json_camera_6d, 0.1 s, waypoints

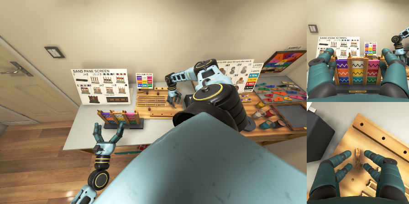R 175 7 852, 22 80 56, -84 44 -30, 28, tips 18 -22 131, 19 22 131, -19 22 131, -19 -22 131. L -224 127 531, 1 -87 49, 100 1 0, 110, tips 19 63 131, 19 -63 131, -19 -63 131, -19 63 131. Base. Head -49 55. Camera 759, 0 -57 -82
{"right": {"position": [0.175, 0.007, 0.852], "rotation": [0.491, 0.405, -0.772, -0.844, 0.442, -0.305], "gripper": 0.028, "thumb": [0.018, -0.022, 0.131], "index": [0.019, 0.022, 0.131], "middle": [-0.019, 0.022, 0.131], "ring": [-0.019, -0.022, 0.131]}, "left": {"position": [-0.224, 0.127, 0.531], "rotation": [0.001, -0.495, -0.869, 1.000, 0.008, -0.004], "gripper": 0.110, "thumb": [0.019, 0.063, 0.131], "index": [0.019, -0.063, 0.131], "middle": [-0.019, -0.063, 0.131], "ring": [-0.019, 0.063, 0.131]}, "base": [0.000, 0.000, 0.000], "head": [-0.847, 0.966]}

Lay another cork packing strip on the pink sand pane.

{"right": {"position": [0.179, 0.024, 0.864], "rotation": [0.496, 0.405, -0.768, -0.840, 0.449, -0.306], "gripper": 0.028, "thumb": [0.018, -0.022, 0.131], "index": [0.019, 0.022, 0.131], "middle": [-0.019, 0.022, 0.131], "ring": [-0.019, -0.022, 0.131]}, "left": {"position": [-0.225, 0.128, 0.531], "rotation": [-0.004, -0.500, -0.866, 1.000, 0.008, -0.009], "gripper": 0.110, "thumb": [0.019, 0.063, 0.131], "index": [0.019, -0.063, 0.131], "middle": [-0.019, -0.063, 0.131], "ring": [-0.019, 0.063, 0.131]}, "base": [0.000, -0.001, 0.001], "head": [-0.841, 0.957]}
